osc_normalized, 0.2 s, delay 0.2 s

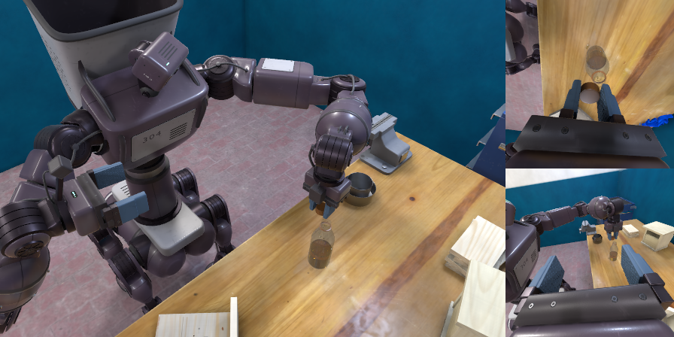R 509 -224 419, 9 99 -8, 99 -8 6, 94. L 669 160 211, -1 1 -100, 100 10 -1, 29. Camera 1006 -371 895, -55 49 -68, 67 74 0

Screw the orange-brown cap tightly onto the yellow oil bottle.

[0.000, 0.000, 0.000, 0.000, 0.000, 0.000, -1.00, 0.012, 0.002, -0.005, -0.001, 0.004, 0.008, 0.69]
